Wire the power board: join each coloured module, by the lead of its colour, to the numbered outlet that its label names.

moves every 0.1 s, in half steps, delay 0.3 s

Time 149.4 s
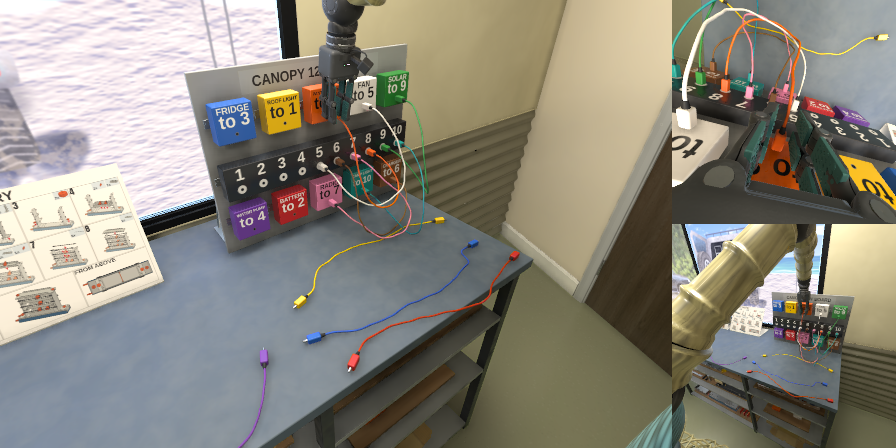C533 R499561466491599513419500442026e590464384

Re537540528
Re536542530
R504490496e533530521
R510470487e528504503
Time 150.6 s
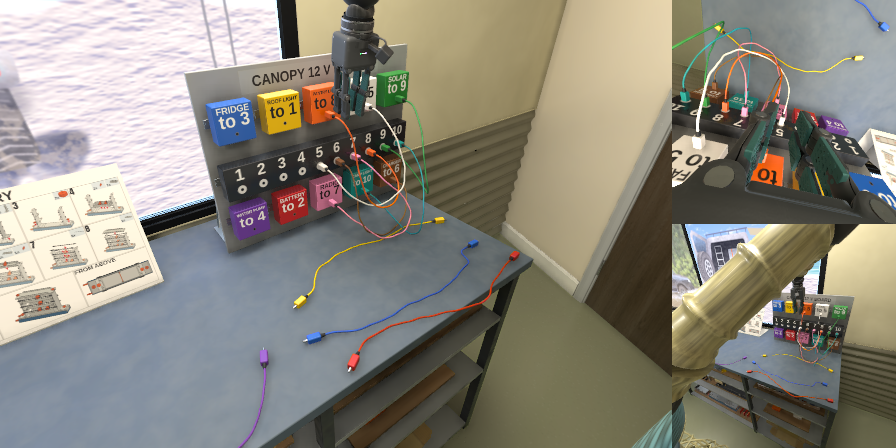C533 R507556442491599514417500445026e616466385

R457568401500510500500e445482490
R456570403500510500500
R456570403499510501500
R457570404499510501500e421486486
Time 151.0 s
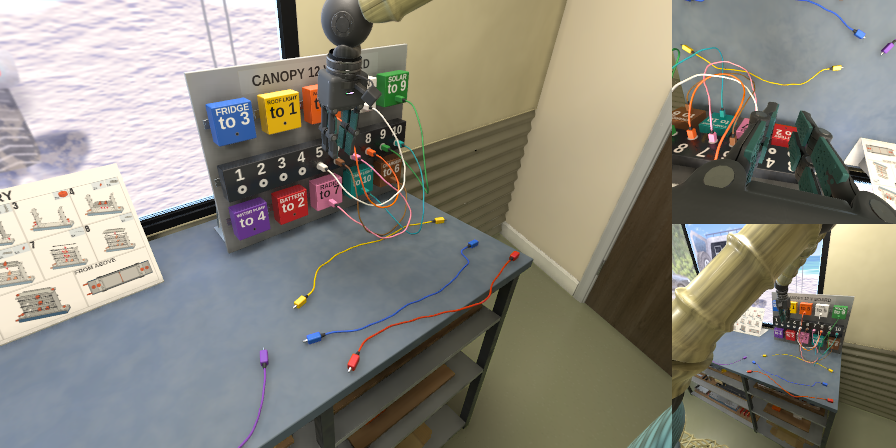C533 R499570420493599514413501451026e608461382

R456570405497510500500e414490485
R456570405497510500500e405492479
R454572404499510501500e398494475
R456570403499510501500e395496469
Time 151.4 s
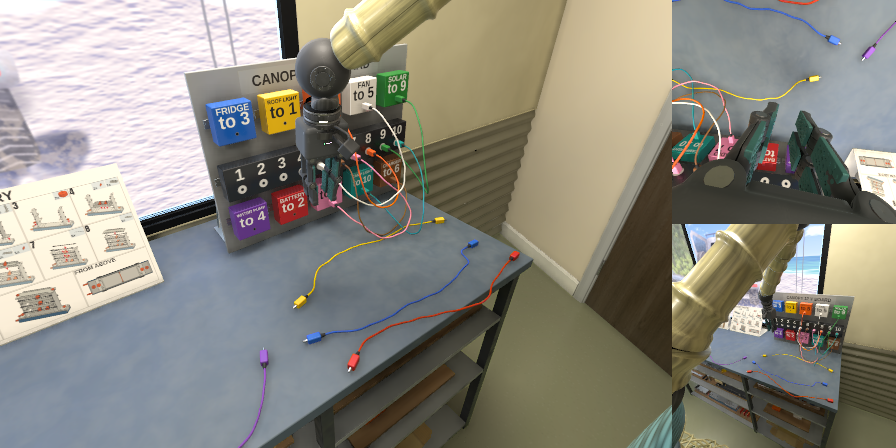C533 R490586400494599515409501458026e590457378

R457568404499510501500e389498464
R457570404499510501500e385504457
R456570405499510501500e382508451
R457570407500510500500e382514445
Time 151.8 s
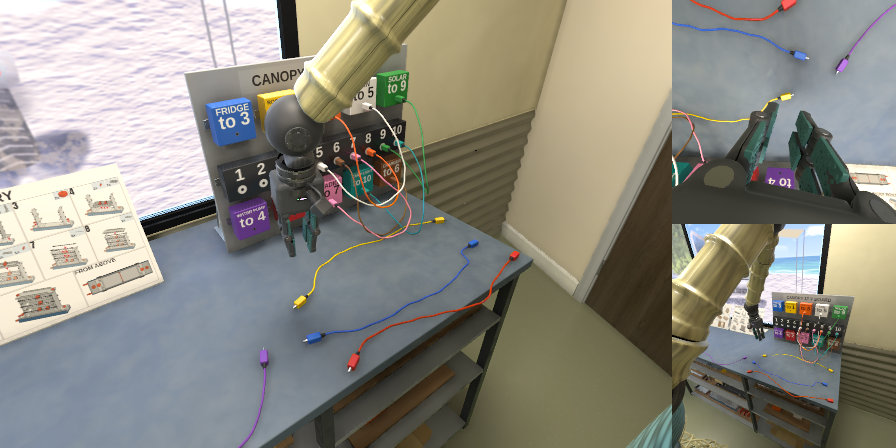C533 R481601379495599515406500466026e566456371

R458570408500510500500e384520441
R461572414499508501500
R468570429499506501500
R479564451499506501500
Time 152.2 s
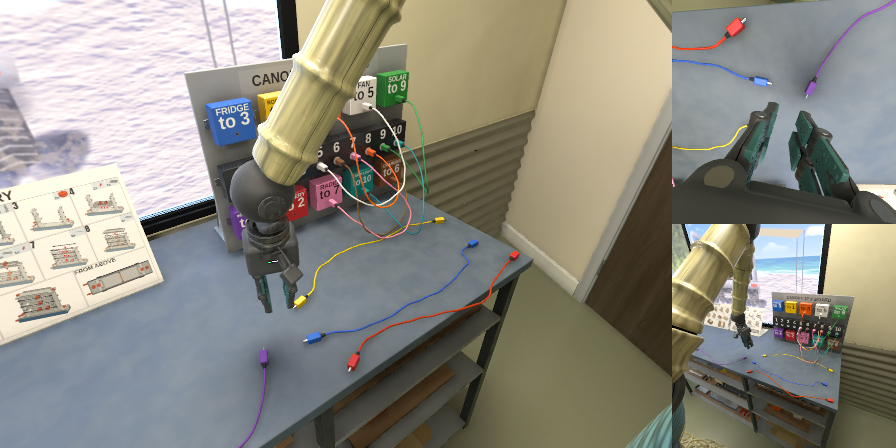C533 R472617359497599516404501474026e540459359

R487548470e446528472
R496524487e476516490
Re494504497
R501500501
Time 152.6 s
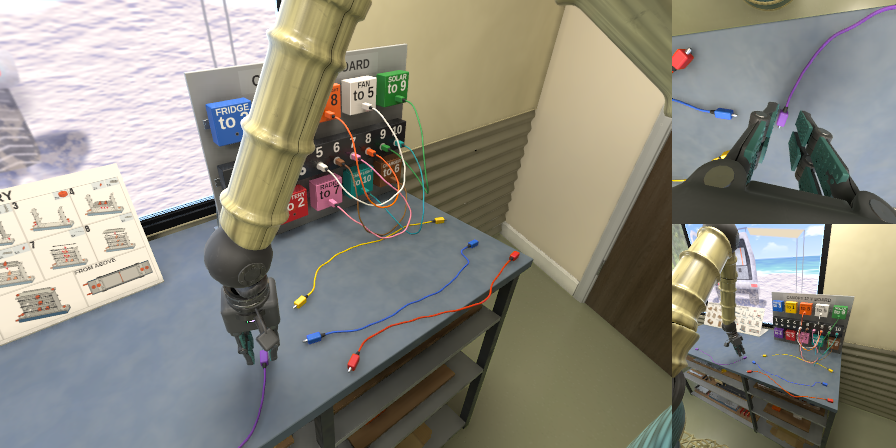C533 R466631348497599515403500478026e522466348

hold
hold
R503516503
R504532504e477520497
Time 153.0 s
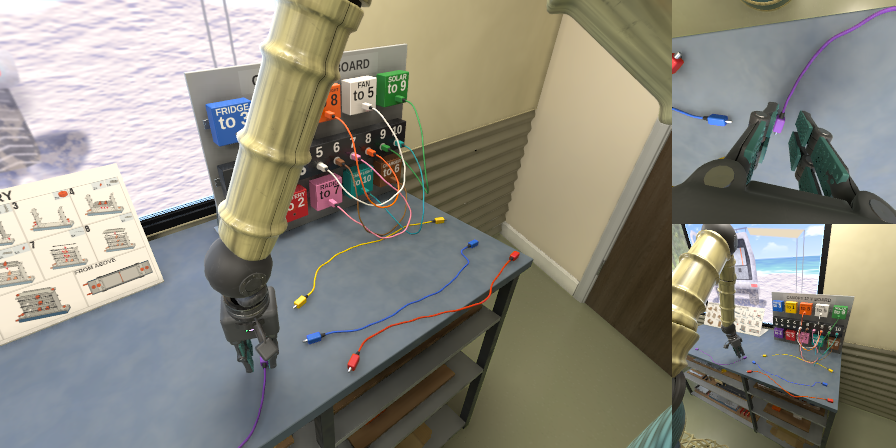C533 R466631347496599515403500478026e521466348

R501538504e473526496
R500534503e474522492
R501530501
R501524499
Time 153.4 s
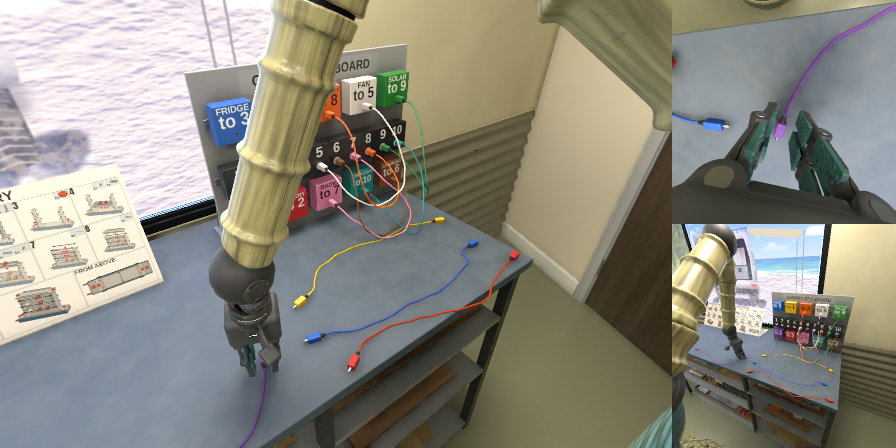C533 R467637348496599515403500478026e517469348

R501514499
hold
R500504500500498500474
hold
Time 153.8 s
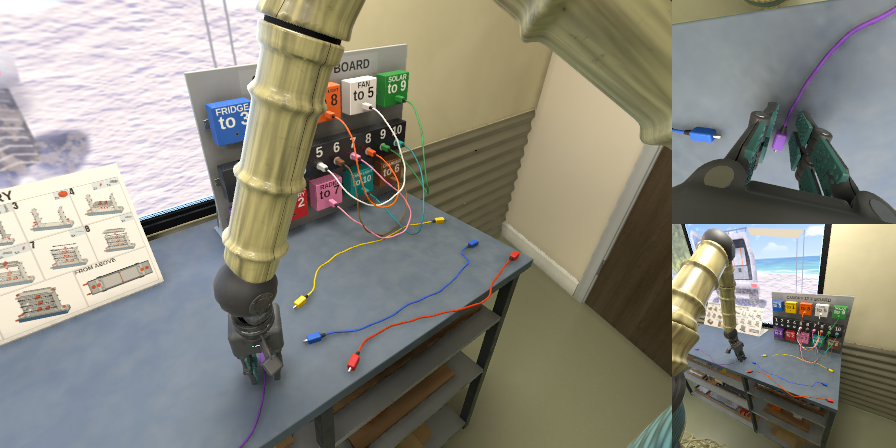C533 R467642348496599515403500478026e513472346

hold
hold
hold
hold
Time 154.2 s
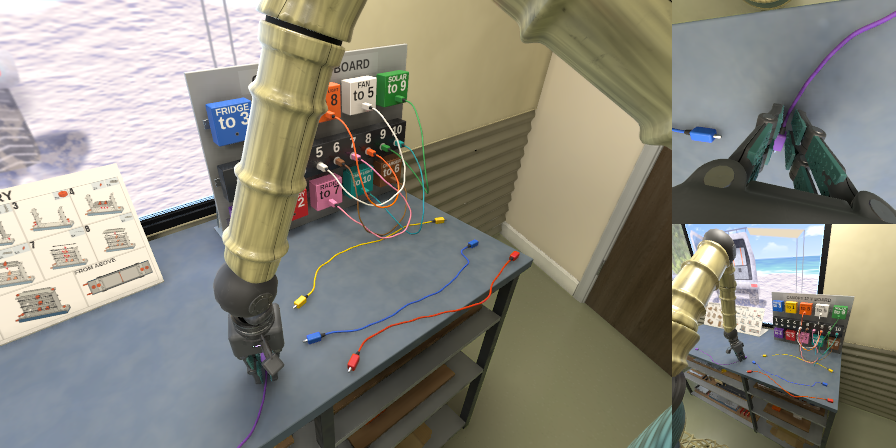C533 R467642348497599515403500477014e514473347

hold
hold
R499480501
R499454507e537472517
R499434533500496500500e568468548
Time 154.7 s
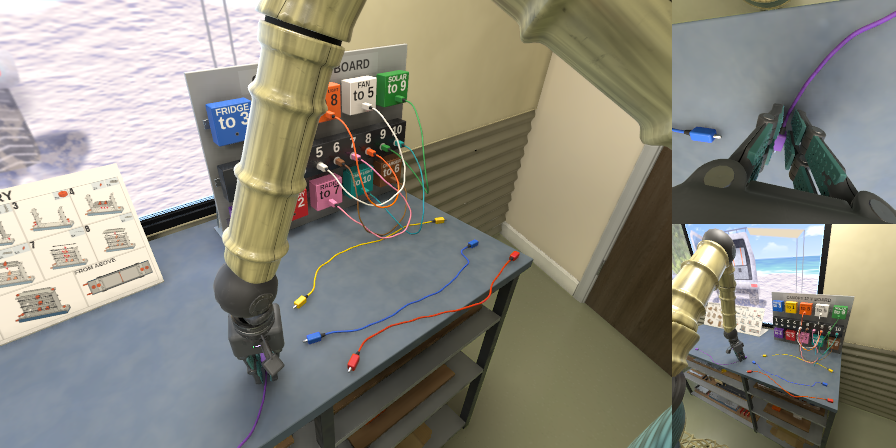C533 R467642348497599515403500477014e513473346

R499432561500490500500e588478573
R496452595500486500500e590500591
R495476616500484500500e581524597
R494490626501482499500e574536593
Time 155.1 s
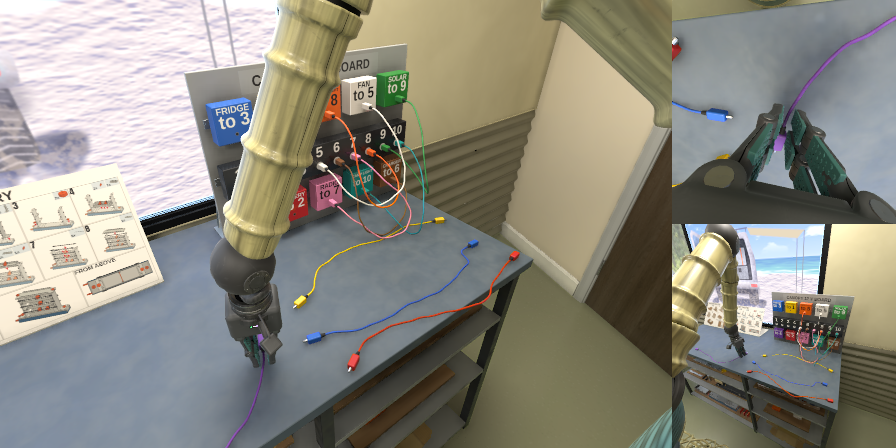C533 R467630355496599515404500473014e526467355

R495492624503480500500e568540582
R495488624503482500500e565542573
R496490623501482501500e561546566
R494492620501482501500e555546558
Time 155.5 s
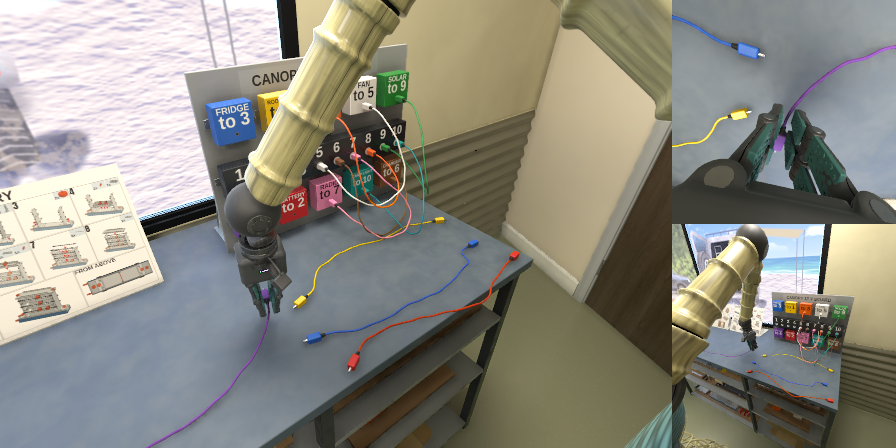C533 R465626380494599514408500460014e543474375

R489494616503484500500e546550551
R485496609503486500500
R482498601501488501500
R479502584501490501500
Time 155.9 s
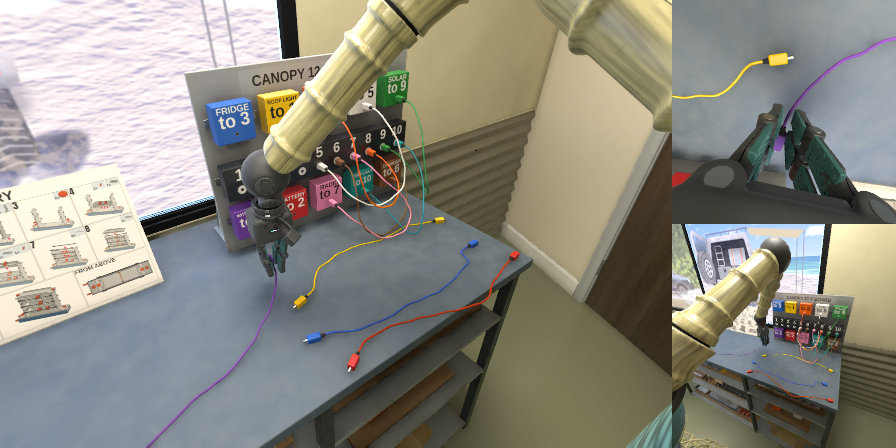C533 R464624406492599513414500449014e556485389

R479506561e496540518
R483504531503498500500e494524509
R493500510e496508501
Re496498499
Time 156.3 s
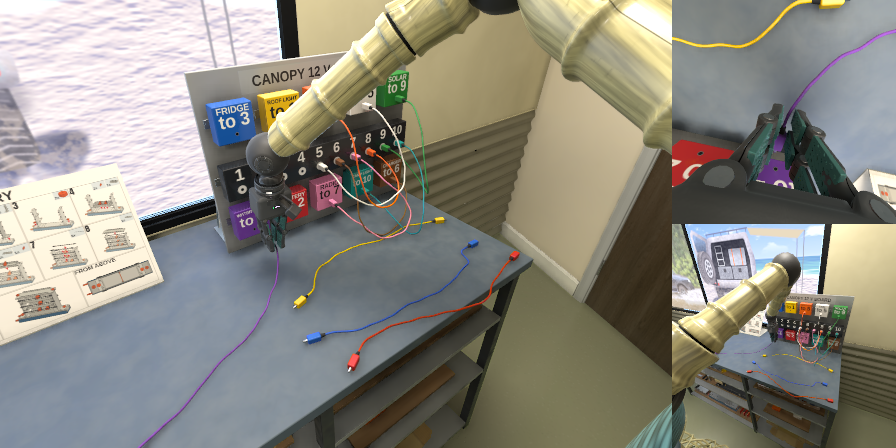C533 R459625425491599512418499443014e558495395

hold
R499500499
R499502499
hold
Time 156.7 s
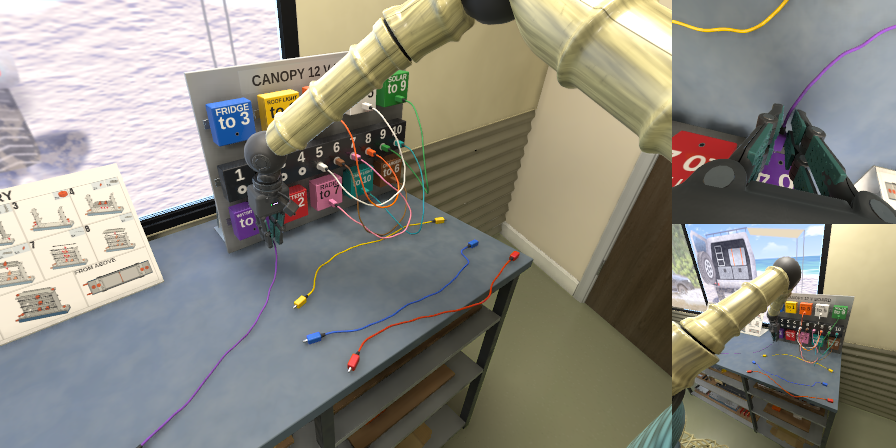C533 R458625426491599513418500442014e558496395

hold
R487500501
R473502507
R470504510
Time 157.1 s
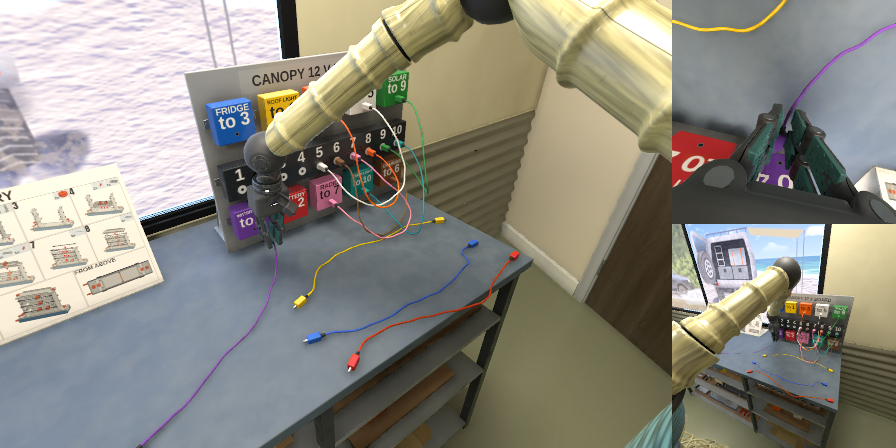C533 R458625426491599513418500442014e558496395

R475502511501500501500
R483500514503500503500
R487500516
R489500517503500503500
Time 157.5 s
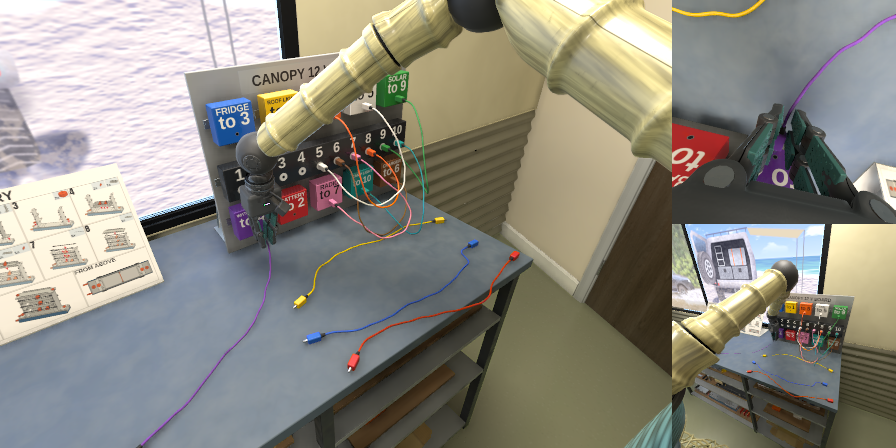C533 R453626428491599513418500442014e553499395

R485502524
R483504526506500503500
R482504527e494514503
R483504526e497512503
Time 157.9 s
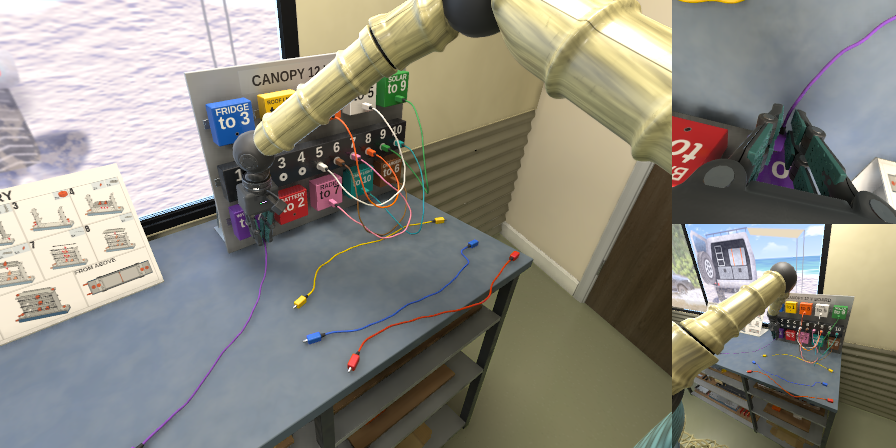C533 R451625430490599514418500442014e552500395

hold
hold
hold
R493502510503500503500
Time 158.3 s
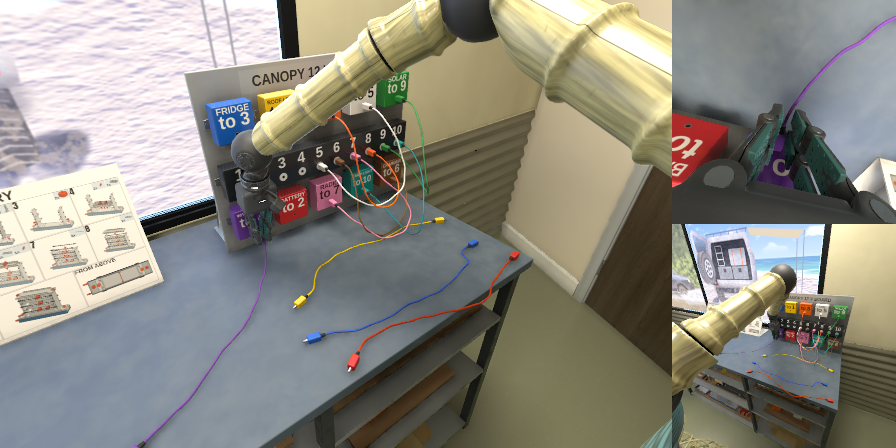C533 R451625430491599513419501442014e552502395

R500500500501500501500
R501500496
hold
hold
R500500497499500499512
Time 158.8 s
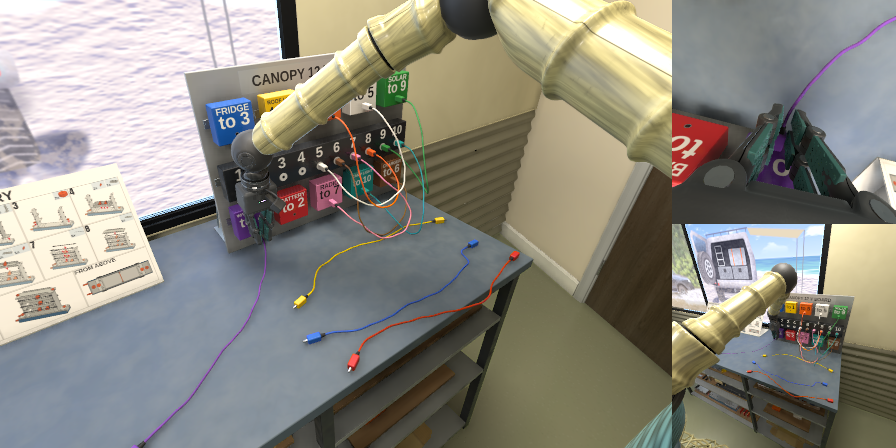C533 R451625430491599514419500442014e552500395

hold
hold
hold
hold
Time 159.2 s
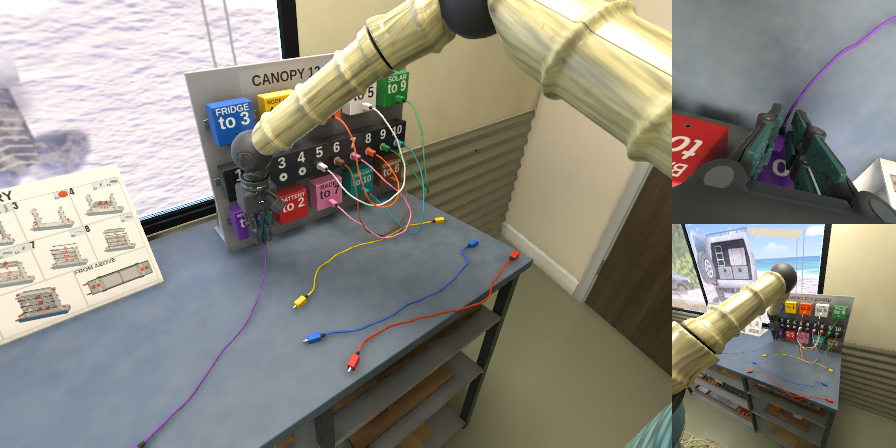C533 R451625430492599513419501442027e552501395

hold
R506476491500490500500
R513450482500476500500e538472504
R522422469500462500500e562458505
R529404462500454500500e576452505
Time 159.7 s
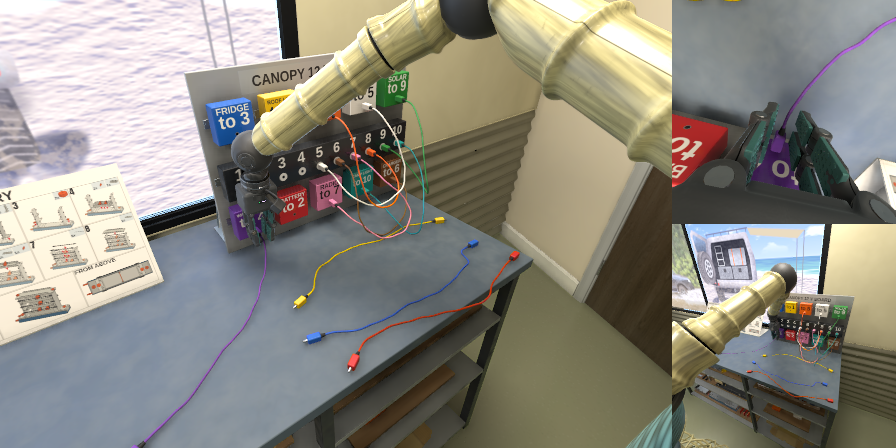C533 R451624430491599513420501440026e553499395

R535394459500448500500e586452504
R537394457500444500500e589460504
R538406456499442499500e585472505
R538420456500442497500e575482507
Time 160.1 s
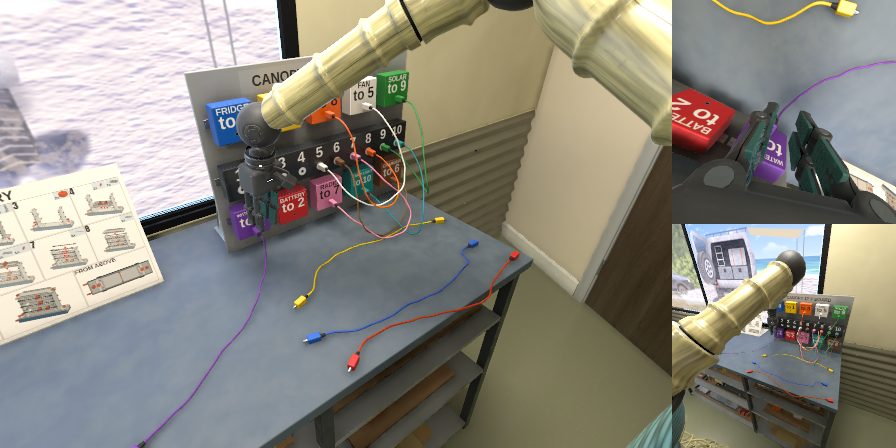C533 R457604422487599510444501417026e569489396

R538444456500444497500e568494508
R538468456499444499500e559506511
R539500455499442499500e552520515
R541532456499442499500e543532520
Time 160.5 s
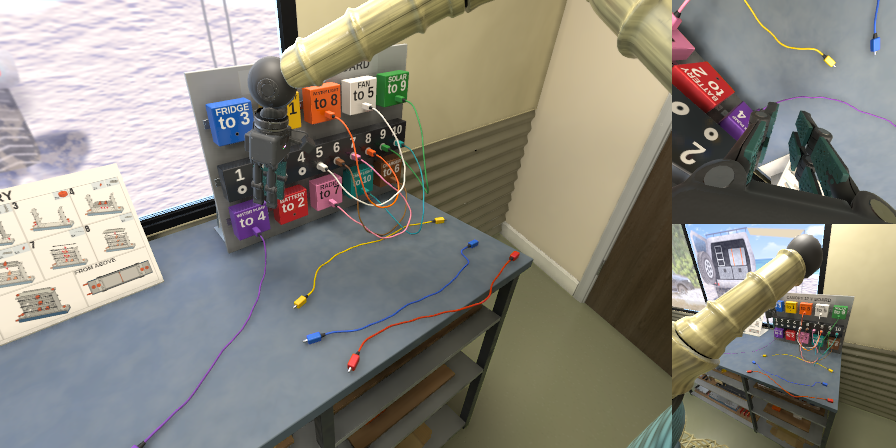C533 R466587413484599504483501401026e586485397

R539568457499444499500e530546524
R535594459499444499500e519556527
R531606463499446499500e504562527
R525608472500448500500e497562525
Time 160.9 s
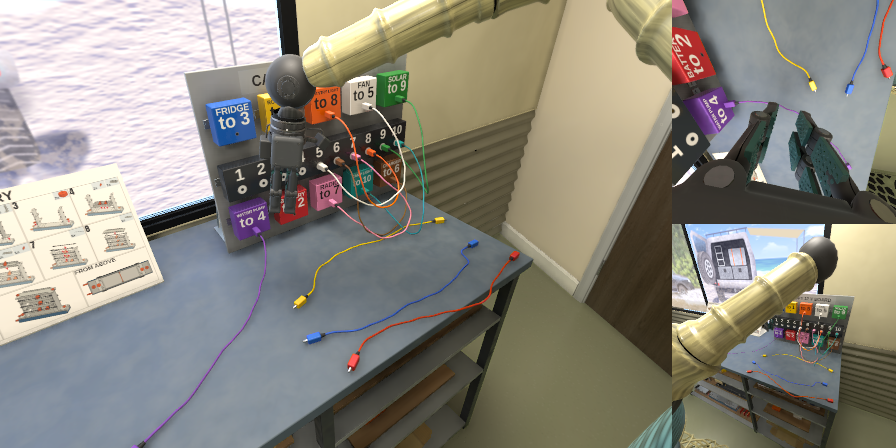C533 R474593404484599497526501403026e595491401

R520606477501450499500e489562523
R514602483501452499500e483562520
R507590490500458500500e482556516
R504570496500468500500e483544511
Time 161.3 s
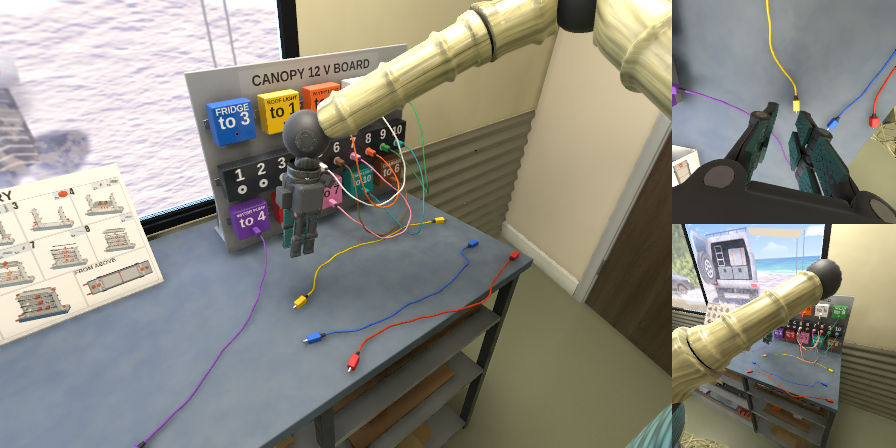C533 R480616397488599491561500421026e595504406

R503540497500482500500
hold
R499500499
hold
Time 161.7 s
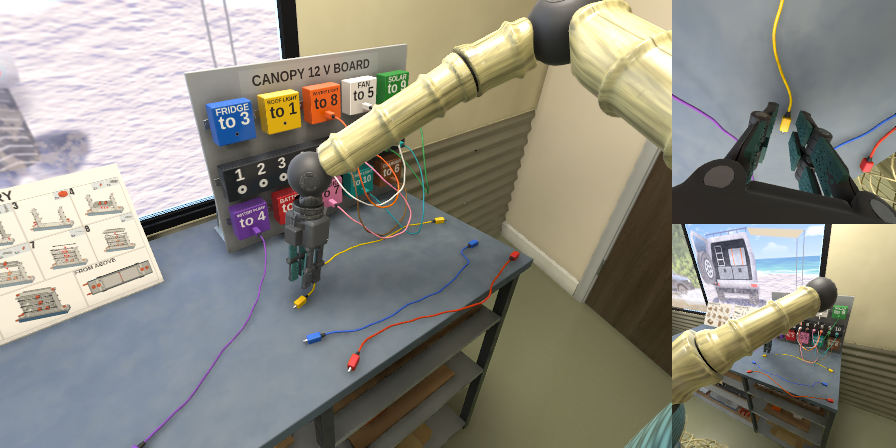C533 R481631396491599487578500438026e591513409

hold
hold
hold
R503514494500498500500
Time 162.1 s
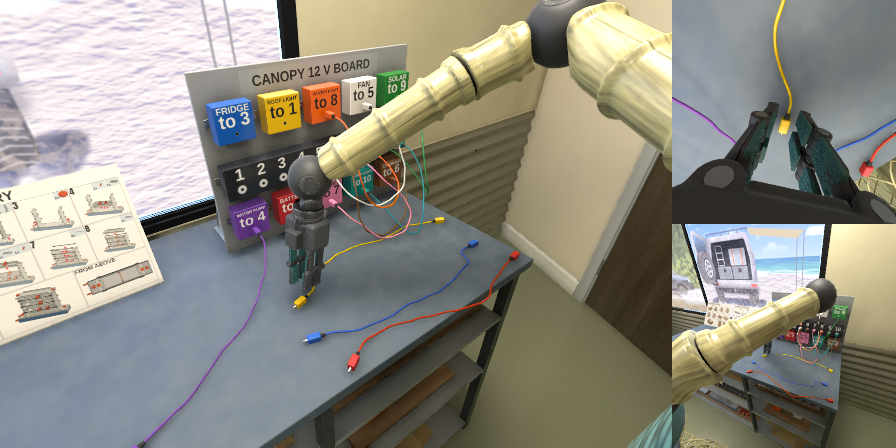C533 R481631396490599488579500438026e591514409

R503532491500496500500
R503538494
R503534497500498500500
R501530499e492516503
